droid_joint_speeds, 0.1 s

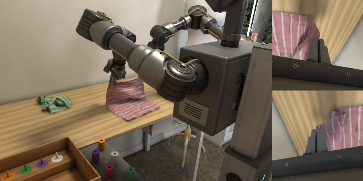R joints 114 12 -117 101 -64 -9 87, 614 -111 949, 47 -2 -88, -88 -1 -47, 2. L joints 112 16 -114 103 -65 -10 86, 611 119 951, 47 -3 -88, 88 1 47, 3. Torso joints 666. Base. Camera -348 790 1392, 69 -61 -39, -65 -76 4

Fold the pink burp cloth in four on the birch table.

[-0.02, -0.04, -0.03, -0.33, 0.06, 0.12, -0.25, 1.00, 0.05, -0.08, -0.12, -0.29, 0.14, 0.16, -0.18, 0.95, -0.001, 0.000, 0.000, 0.00]
